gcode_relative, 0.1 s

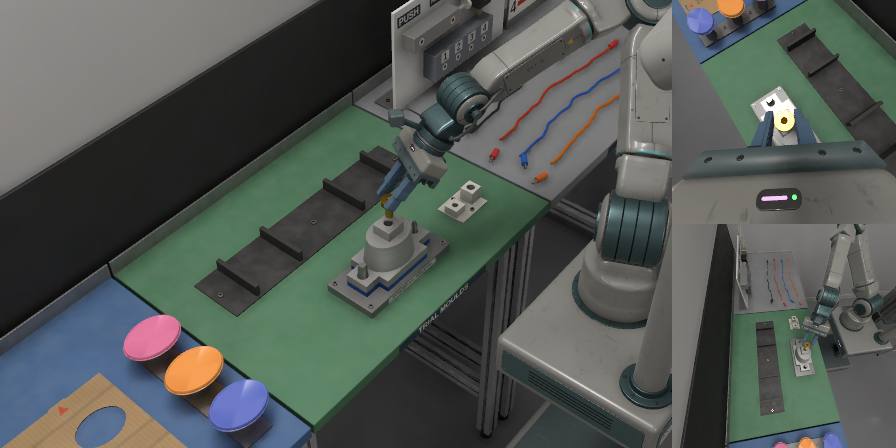R 439 178 185, 31 52 -79, 86 -51 0, 28. Base. Camera -369 1121 1307, 51 -51 -69, -74 -67 -6

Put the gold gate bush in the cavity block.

G91 G1 X0.2 Y-0.2 Z-0.5 A0.0 B0.0 C0.0 S0.0
